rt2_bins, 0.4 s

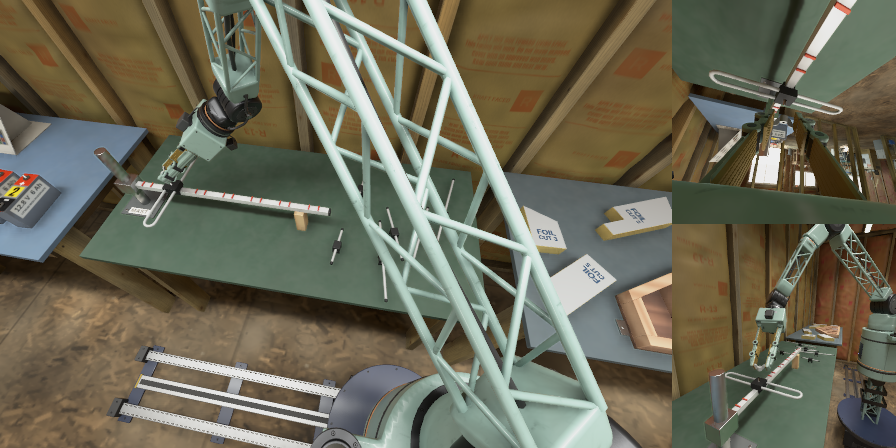R 535 806 191, -21 74 -64, -97 -26 1, 38. Base. Camera 49 223 799, 54 10 -84, 18 -98 0

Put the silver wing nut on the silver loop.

0 129 129 115 129 127 130 214 128 128 128
